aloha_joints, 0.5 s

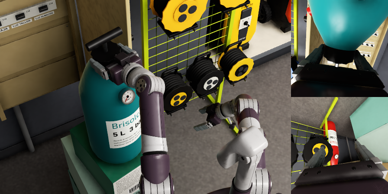R joints 31 82 6 58 -111 -47 48, 596 -336 509, 49 50 -71, -71 71 1, 94. L joints -24 -1 -16 81 137 -51 -139, 477 132 1290, 96 15 -25, -16 99 -1, 92. Torso joints 459. Camera -488 491 2363, 56 -28 -78, -47 -88 -2
[-0.424, -0.012, -0.271, 1.422, 2.387, -0.886, -2.431, 0.98, 0.549, 1.428, 0.113, 1.010, -1.933, -0.824, 0.841, 1.00, 0.459]

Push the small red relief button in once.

[-0.380, 0.032, -0.258, 1.392, 2.362, -0.867, -2.401, 0.87, 0.550, 1.425, 0.115, 1.012, -1.930, -0.824, 0.835, 1.00, 0.460]
